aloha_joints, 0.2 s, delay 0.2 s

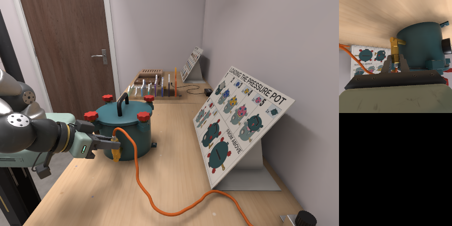R joints 97 41 59 119 37 43 -120, 454 -202 106, 61 61 -52, -71 71 -1, 21. Torso joints 479. Base. Camera 616 -623 396, 0 91 -42, 100 1 1
[1.694, 0.722, 1.029, 2.082, 0.649, 0.757, -2.093, 0.19, 0.479, 0.000, 0.000, 0.000]

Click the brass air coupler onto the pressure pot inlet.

[1.694, 0.733, 1.027, 2.076, 0.646, 0.767, -2.100, 0.38, 0.480, 0.000, 0.000, 0.000]
